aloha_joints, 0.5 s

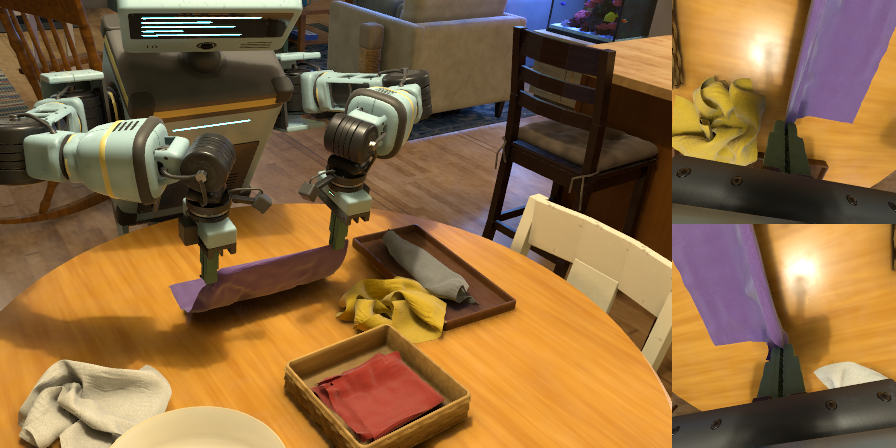R joints 136 29 -94 84 105 -96 -35, 560 -155 126, -11 1 -99, 99 0 -11, 2. L joints 137 20 -96 80 108 -94 -31, 557 90 128, -12 0 -99, -99 0 12, 2. Torso joints 292. Base. Camera 1450 -469 717, -75 47 -47, 51 86 5
[2.396, 0.354, -1.682, 1.395, 1.888, -1.633, -0.541, 0.02, 2.370, 0.514, -1.645, 1.471, 1.838, -1.673, -0.613, 0.02, 0.292, 0.000, 0.000, 0.000]

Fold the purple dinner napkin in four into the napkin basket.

[2.360, 0.381, -1.704, 1.477, 1.784, -1.540, -0.496, 0.03, 2.330, 0.541, -1.661, 1.548, 1.736, -1.581, -0.575, 0.03, 0.292, 0.000, 0.000, 0.000]
